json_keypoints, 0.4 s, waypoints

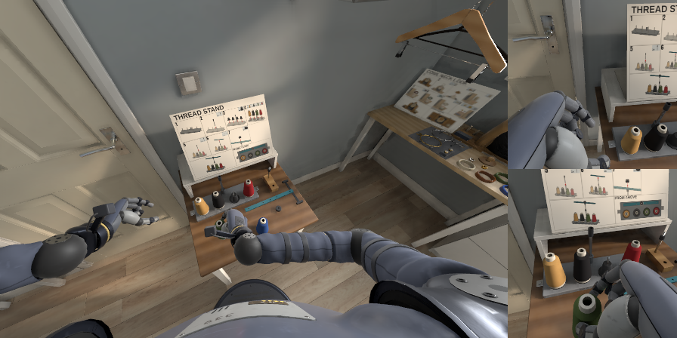R 372 85 156, 13 54 -83, 97 -24 0, 21, tips 15 20 124, 15 70 125, 6 44 63, -10 41 57, -22 41 52. L 391 285 271, 28 -50 -82, -87 -50 0, 27, tips 15 -18 124, 15 -76 125, 6 -43 74, -10 -40 66, -21 -40 59. Base. Camera 126 -8 765, 63 -7 -77, -10 -99 0
{"right": {"points": [355.7, 20.2, 255.3, 351.6, 90.4, 155.9, 391.7, 80.3, 155.7], "thumb": [14.9, 20.4, 124.3], "index": [15.5, 69.8, 125.3], "middle": [6.4, 43.7, 63.4], "ring": [-9.7, 40.8, 56.9], "little": [-21.7, 40.8, 51.6]}, "left": {"points": [356.7, 345.3, 369.2, 370.6, 273.5, 271.2, 411.0, 296.8, 271.0], "thumb": [15.2, -17.8, 124.0], "index": [15.1, -75.5, 125.2], "middle": [6.1, -43.2, 73.8], "ring": [-9.8, -40.2, 66.2], "little": [-21.1, -39.6, 59.2]}, "base": [0.0, 0.0, 0.000]}

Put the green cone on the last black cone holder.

{"right": {"points": [434.2, -3.9, 285.9, 452.9, 61.7, 186.2, 476.7, 49.6, 186.3], "thumb": [16.6, 38.1, 120.4], "index": [17.6, 52.6, 120.8], "middle": [6.3, 44.7, 62.6], "ring": [-9.7, 41.8, 56.0], "little": [-21.3, 40.9, 51.3]}, "left": {"points": [356.7, 345.8, 369.1, 370.6, 273.9, 271.2, 411.2, 297.3, 271.0], "thumb": [15.3, -17.5, 124.0], "index": [15.1, -75.2, 125.1], "middle": [6.1, -43.2, 73.9], "ring": [-9.9, -40.2, 66.0], "little": [-21.6, -39.6, 58.7]}, "base": [0.2, 0.0, 0.000]}
